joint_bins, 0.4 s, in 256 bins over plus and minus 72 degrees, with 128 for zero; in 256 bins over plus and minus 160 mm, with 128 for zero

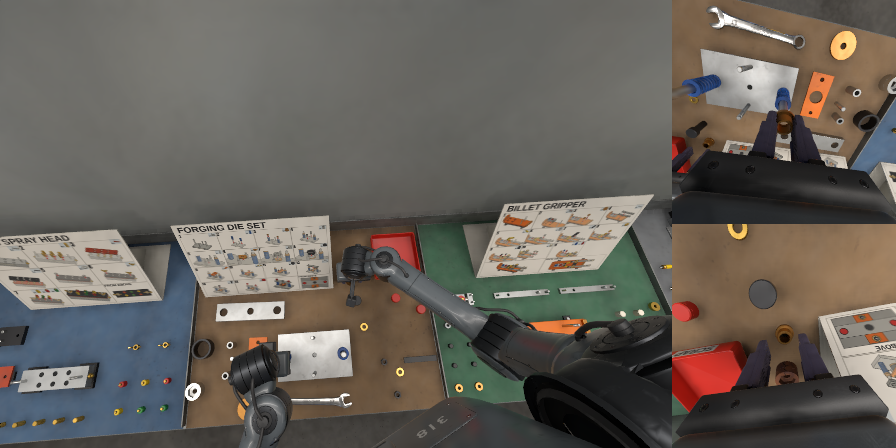R joints -4 11 -21 82 -31 -72 77, 344 -157 60, 0 0 -100, 42 91 0, 41. L joints -18 19 -43 117 43 -92 -21, 236 130 182, 0 0 -100, 42 91 0, 23. Torso joints 768. Base. Head -29 69. Camera 209 -27 996, 32 -17 -93, -48 -88 0

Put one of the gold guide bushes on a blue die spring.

130 129 124 122 132 133 127 110 127 125 130 125 127 131 126 0 128 128 128 128 128 128
